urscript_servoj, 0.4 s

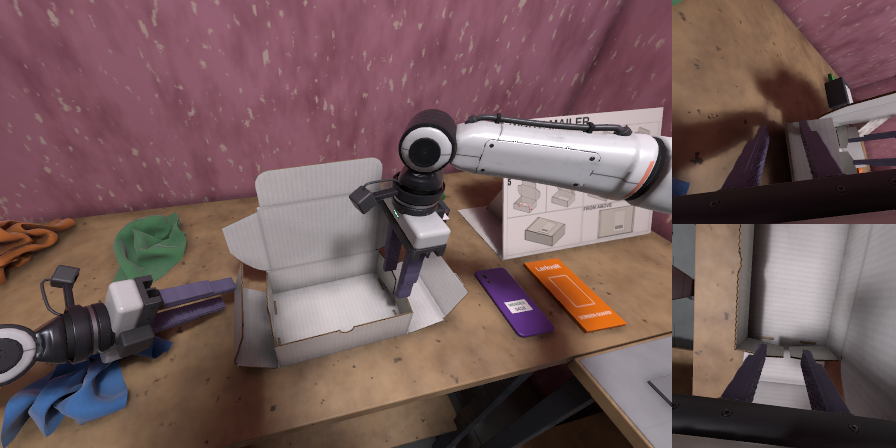R joints 93 37 -92 100 93 -89 -34, 463 -153 77, 1 1 -100, 99 13 1, 50. L joints 107 70 -141 122 117 5 34, 475 163 55, 57 -67 -47, 7 -53 84, 45. Torso joints 298. Base. Head -6 40. Camera 152 -9 477, 76 -8 -65, -11 -99 0
servoj([1.6304, 0.6478, -1.6119, 1.7469, 1.6156, -1.5506, -0.6019]) # right
rq_move(155) # right
servoj([1.8672, 1.2211, -2.4604, 2.1329, 2.0343, 0.0917, 0.5904]) # left
rq_move(166) # left
set_torso([0.298])
set_base([0.000, 0.000, 0.0000])
set_head([-0.1078, 0.7034])

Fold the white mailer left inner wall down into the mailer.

servoj([1.6356, 0.6479, -1.6360, 1.7435, 1.6264, -1.5346, -0.6063]) # right
rq_move(154) # right
servoj([2.0066, 0.9999, -2.5573, 2.2230, 2.8152, 0.3233, -0.0207]) # left
rq_move(160) # left
set_torso([0.294])
set_head([-0.1097, 0.7037])
